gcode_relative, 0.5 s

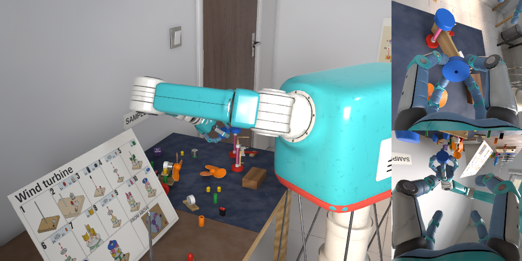R 438 -68 205, -1 98 -20, -76 12 63, 75, tips 0 -44 123, 44 0 123, 0 44 123, -44 0 123. L 484 118 141, 1 -80 -59, -10 -59 80, 36, tips 0 24 123, 25 0 123, 0 -26 123, -24 0 123. Base. Camera -645 873 689, 81 -46 -37, -50 -87 -1

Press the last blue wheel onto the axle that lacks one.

T1 G91 G1 X3.1 Y4.5 Z5.9 A10.7 B4.5 C-0.7 S75.8
T2 G91 G1 X-26.0 Y-56.4 Z35.8 A-19.8 B2.8 C0.1 S21.8
